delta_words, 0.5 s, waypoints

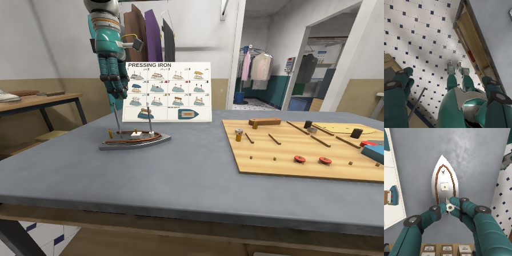R -205 50 383, 5 100 -5, 5 -6 -100, 4, tips 0 -10 145, 12 11 147, -12 11 146. L -277 -95 -71, 0 100 0, 62 0 78, 126, tips 0 75 145, 12 -74 147, -12 -74 147. Base. Head -52 23. Camera 212, 0 39 92, 100 0 0

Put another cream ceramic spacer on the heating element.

R left 43 near 1 ccw 2 tipleft 1 close 4t500510495i500491497m500492497 L right 0 tipleft 1 B500500500 E501500
